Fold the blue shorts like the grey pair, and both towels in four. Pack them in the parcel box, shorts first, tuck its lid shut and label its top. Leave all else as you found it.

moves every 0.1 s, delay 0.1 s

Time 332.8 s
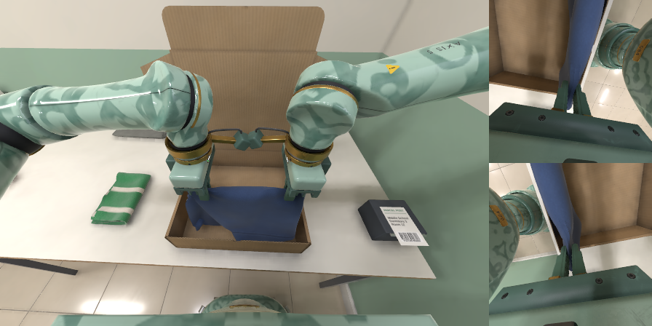C549 R523582295500600497504503600007e593508292 L477582298500600497496497400011e406538300 E500549

R500512499498500500500 L500512499497500500500
R500512500497500500500 L500512500497500500500
R500511501497500501500 L500511500497500500500
R501511501497500501500 L500510501497500500500
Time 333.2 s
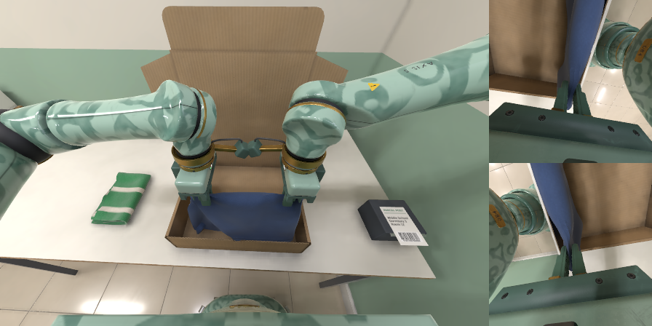C549 R523587295500600493504507600007e592511294 L477587298500600493496493400011e406543300 E500549

R501509503498500500500 L500509503498500500500
R500507506498500500500 L500507506498500500500
R500506509497500500500 L500506509498500500500
R501506511497500500500 L500506511498501500500
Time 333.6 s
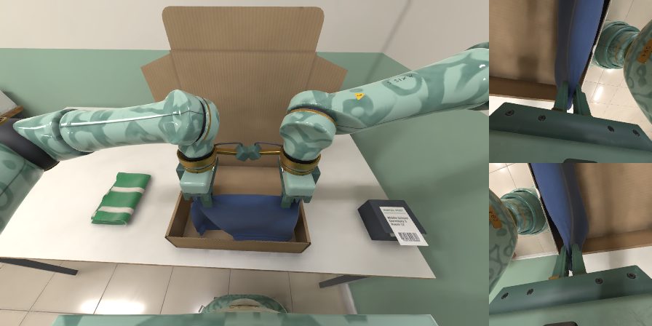C549 R523591296499599489504511599007e592515295 L477591299500599489496489401011e406547300 E500549

R501506513498500500500 L501505513498500500500
R501505515498501500500 L501505515497500500500e505508501
R501505516498501500500 L500505516
R501505516498500500500 L500505516498500500500
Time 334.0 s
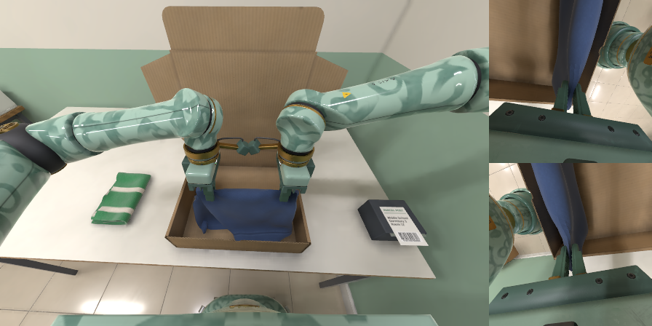C549 R523594302499599485504515599007e591517297 L477594304499599485496485401011e407550300 E500549

R500506515498500500500 L501506515498500500500
R500506514498500500500 L501507513498500500500
R501507513498500500500 L500507512
R501508512 L500507512499500500500
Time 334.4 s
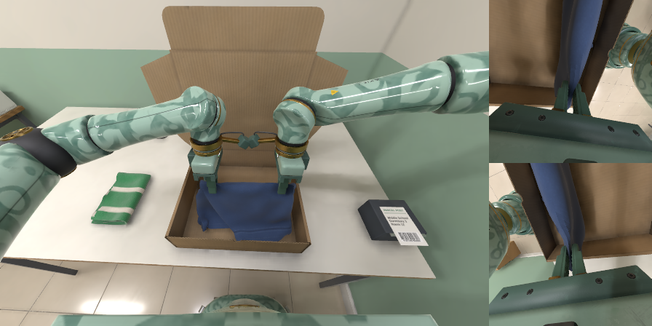C549 R523597310499598481504519598007e589520298 L477597312499598480495480402010e410552301 E500549

R501508511499500500500 L501508512
R501509511499500500500 L501509512499500500500
R501510511499500500500 L500510511
R501510511499500500500 L500510511499500500500
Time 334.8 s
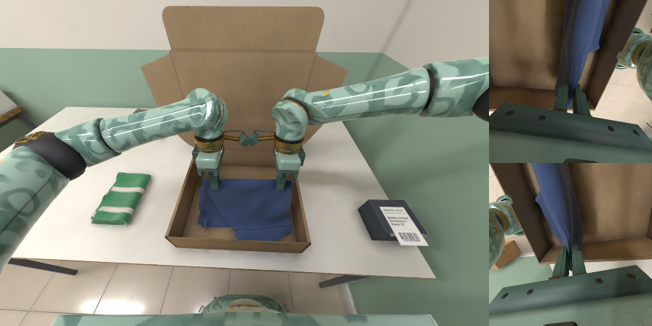C549 R524601315499598478504522598007e587523300 L477601317499598478495478403010e412555301 E500549

R501510510499500500500 L501510510
R501511510499500500500 L501511510499500500500
R501511510499500500500 L501511510
R501510509 L500510510
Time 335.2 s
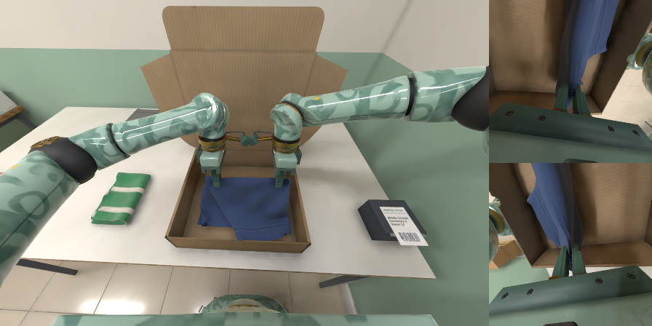C549 R524606320499597476504524597007e585526302 L478606322499597476495476403010e415558301 E500549

R500506506 L500506505500500500500
hold
hold
R501499499 L500499500
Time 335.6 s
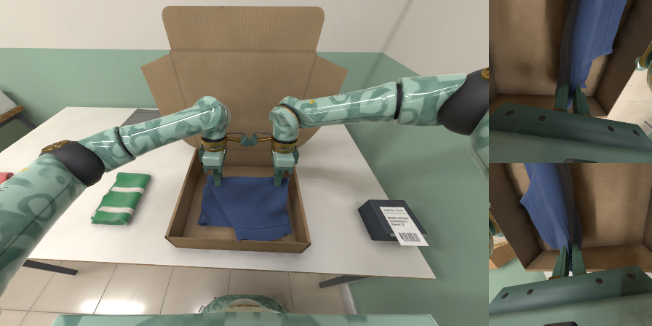C549 R524609323499597476504524597007e583529302 L478609325499597475496475403010e417560301 E500549

Le502503499
hold
hold
hold
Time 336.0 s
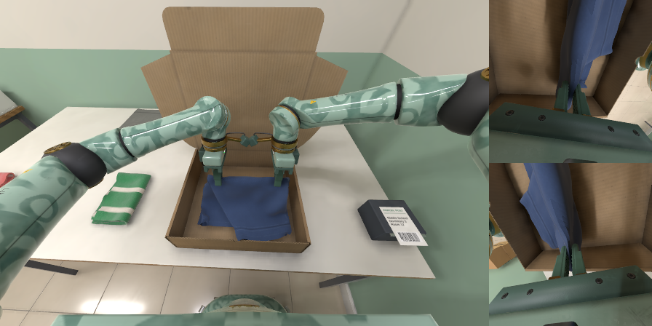C549 R524609323499597476504524597007e583529302 L478609325499597476495476403010e417561301 E500549

hold
R500504505 L500505505
R500509511 L500510511501500500500
R500512513501500499500 L500511513
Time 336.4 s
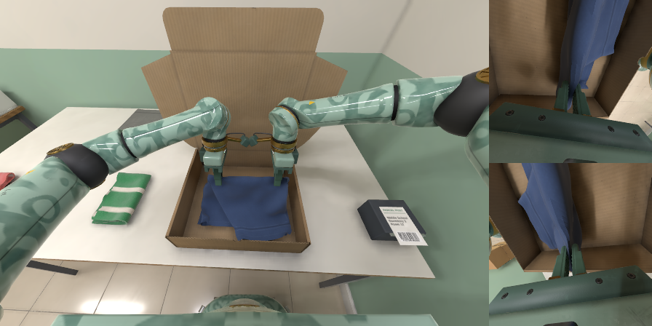C549 R524610324499597476504524597007e583529303 L478610326499597476496476403010e418561301 E500549

R500511512 L500511513502500500500
R500511511502500500500 L499511511502500500500
R500510511 L499510511502500500500
R500510511502500500500 L500510511502500500500
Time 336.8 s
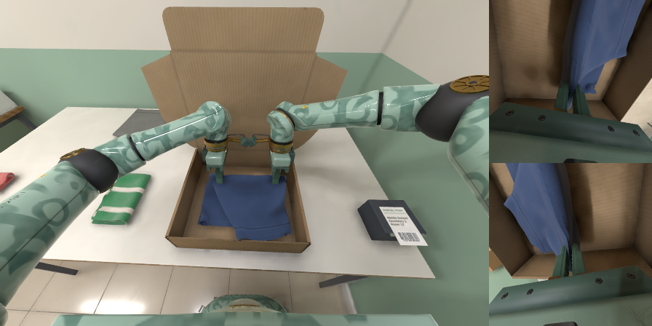C549 R524616330499598478504522597007e579533304 L477616332499597477496477403010e421565301 E500549

R500510511 L500511511502500500500
R499510510502500500500 L500510510502500500500
R499510509 L500509509503500500500
R500510509502500500500 L499510509503500500500
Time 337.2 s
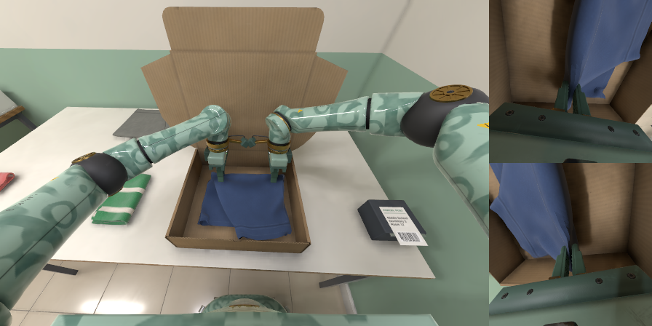C549 R523621335499598480504520598007e576537305 L478621337499598479496479402010e424567300 E500549

R500510509503500500500 L499510510503500500500
R500510509503500500500 L499509510503500500500
R500509509503500500500 L500509509503500500500
R499509509503500499500 L499510508503500500500
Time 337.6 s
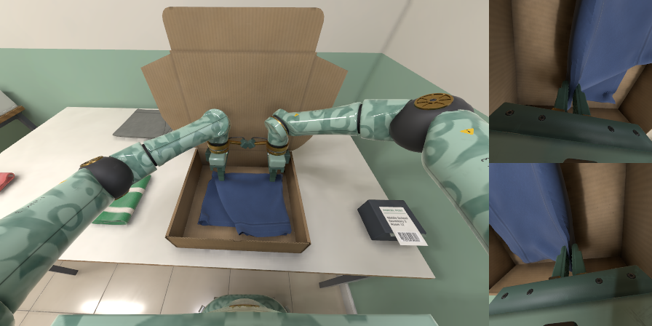C549 R523626339499599483504517598007e574540305 L477625342499598483496483402010e426569300 E500549

R500509509503500499500 L499509508504500500500
R500509508503500500500 L500508508504501499500
R500508507503500500500 L500508508503501499500
R499508506503500500500 L500508506503500500500
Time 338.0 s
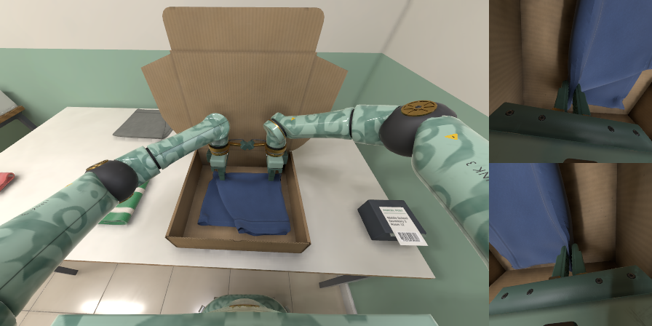C549 R523630343499599487505513599007e572543306 L477630345500599487495487401010e428572299 E500549

R499507505503500500500 L499507505503499500500
R500506504503500500500 L499506504503500500500
R500506504503500500500 L500506504503500500500
R500506503503500500500 L500506503503500500500
